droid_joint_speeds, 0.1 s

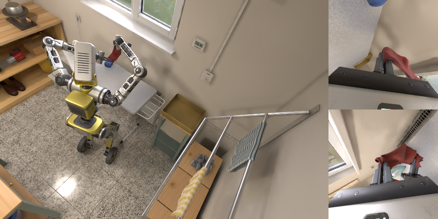R joints 138 26 -102 88 -75 56 124, 520 -4 1231, 66 44 -61, -51 -33 -79, 5. L joints -40 136 37 120 -44 0 102, 486 69 1033, 53 -73 -44, 65 2 76, 4. Torso joints 330. Base. Camera -681 -676 2195, 60 6 -80, 33 -93 18

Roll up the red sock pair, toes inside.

[-0.02, 0.02, -0.02, 0.06, -0.05, -0.04, 0.04, 1.00, -0.05, -0.02, 0.04, 0.00, 0.57, -0.01, 0.48, 1.00, 0.000, 0.000, 0.000, 0.00]
